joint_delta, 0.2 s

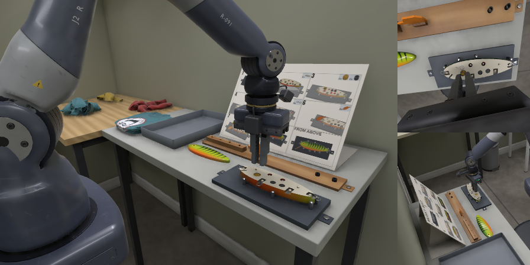R joints 20 38 92 1 50 -29, 476 -149 79, 1 1 -100, 15 -99 -1, 10. Torso joints 524. Base. Camera 40 -438 332, 62 71 -33, 74 -67 -6

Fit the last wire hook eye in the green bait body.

R565507497494496444497 B500500500
